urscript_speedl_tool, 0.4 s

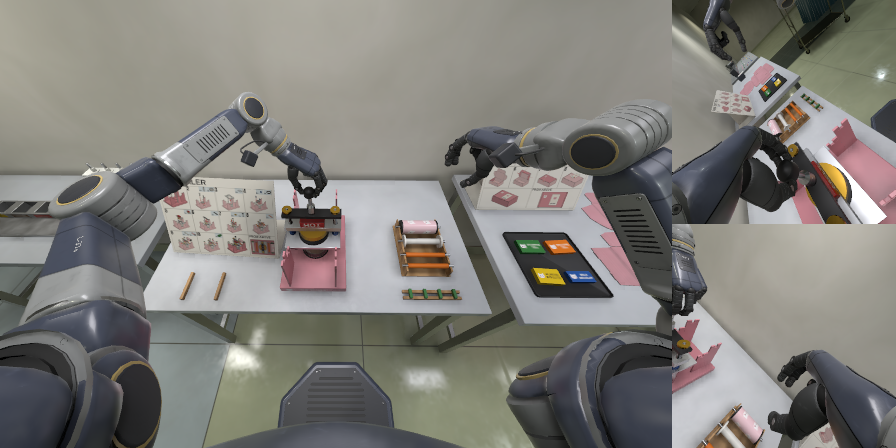R 270 317 393, -7 97 25, -25 -26 93, 43, tips 14 18 125, 24 75 125, 6 76 125, -10 40 66, -21 39 60. L -79 442 461, 1 100 3, -99 0 12, 23, tips 16 -29 124, 23 -67 125, 5 -67 125, -10 -42 56, -22 -42 51. Base. Head 0 52. Camera 1510, 0 79 61, 100 0 0

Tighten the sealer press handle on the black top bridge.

speedl(in_tool([-0.001, 0.000, 0.000, 0.00, 0.00, 0.00]), a=5) # right
rq_move(141) # right
set_thumb([0.000, 0.000, 0.000]) # right
set_index([0.000, 0.000, 0.000]) # right
set_middle([0.000, 0.000, 0.000]) # right
set_ring([0.000, 0.000, 0.000]) # right
set_little([0.000, 0.000, 0.000]) # right
speedl(in_tool([-0.001, -0.003, 0.001, 0.05, 0.01, 1.42]), a=5) # left
rq_move(233) # left
set_thumb([0.000, 0.000, 0.000]) # left
set_index([0.000, 0.000, 0.000]) # left
set_middle([0.000, 0.000, 0.000]) # left
set_ring([0.000, 0.000, 0.000]) # left
set_little([0.000, 0.000, 0.000]) # left
set_base([0.000, 0.000, 0.000])
set_head([0.00, 0.00])
